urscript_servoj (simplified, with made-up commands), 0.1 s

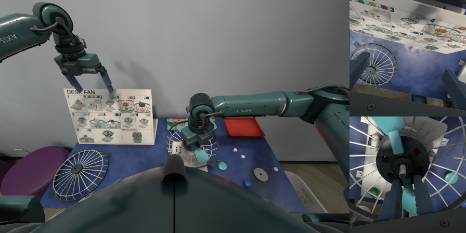R joints 80 31 -95 118 -99 88 -121, 338 -85 954, -6 -5 -100, 48 -87 1, 19. L joints 102 54 -90 90 -82 100 -144, 490 309 1126, -1 1 -100, -1 -100 -1, 110. Torso joints 464. Base. Head 0 48. Camera 108 0 1390, 67 0 -74, 0 -100 0
right: servoj([1.4040, 0.5455, -1.6626, 2.0670, -1.7242, 1.5314, -2.1127])
right: rq_move(211)
left: servoj([1.7882, 0.9417, -1.5778, 1.5708, -1.4399, 1.7522, -2.5085])
left: rq_move(0)
set_torso([0.464])
set_base([0.000, 0.000, 0.0000])
set_head([-0.0023, 0.8386])

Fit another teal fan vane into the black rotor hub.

right: servoj([1.4581, 0.5470, -1.6570, 2.0816, -1.6681, 1.5401, -2.1045])
left: servoj([1.7943, 0.9401, -1.5754, 1.5673, -1.4364, 1.7595, -2.5094])
set_torso([0.460])
set_base([0.000, 0.000, 0.0002])
